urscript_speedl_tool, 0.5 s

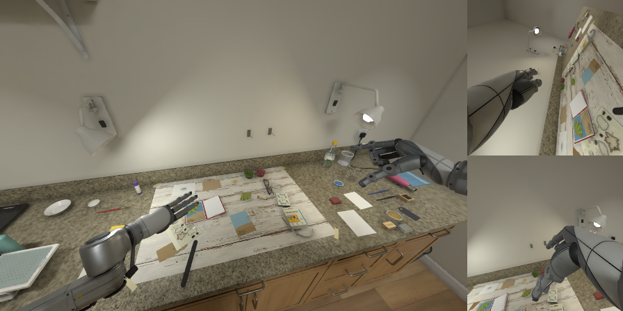R 339 240 343, -68 59 43, 26 -36 90, 65, tips 9 -5 134, 16 106 136, 6 47 81, -11 44 71. L -230 521 384, 2 71 70, -80 43 -41, 38, tips 30 -105 101, 29 -155 105, 5 -162 114, -18 -153 109. Camera 1625, 0 53 85, 100 0 0

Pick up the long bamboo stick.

speedl(in_tool([-0.066, -0.007, 0.210, 0.16, -0.33, -0.20]), a=5) # right
rq_move(148) # right
set_thumb([0.002, 0.019, -0.002]) # right
set_index([0.000, -0.036, -0.019]) # right
set_middle([0.000, 0.000, 0.000]) # right
set_ring([0.000, 0.000, 0.000]) # right
speedl(in_tool([0.000, 0.000, 0.000, 0.00, 0.00, 0.00]), a=5) # left
rq_move(162) # left
set_thumb([0.000, 0.000, 0.000]) # left
set_index([0.000, 0.000, 0.000]) # left
set_middle([0.000, 0.000, 0.000]) # left
set_ring([0.000, 0.000, 0.000]) # left
